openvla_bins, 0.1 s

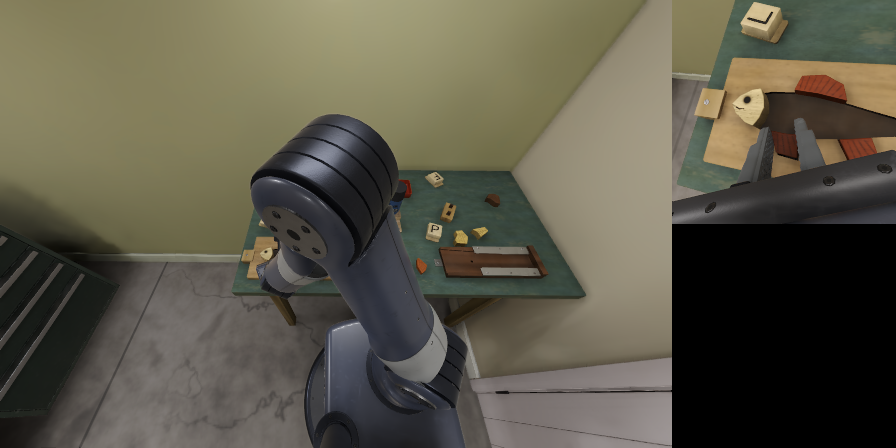R -166 112 703, -24 1 97, 92 -32 23, 25. Base. Camera 673, 0 -58 -81

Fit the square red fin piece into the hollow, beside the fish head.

129 130 129 128 128 128 26 128 128 128
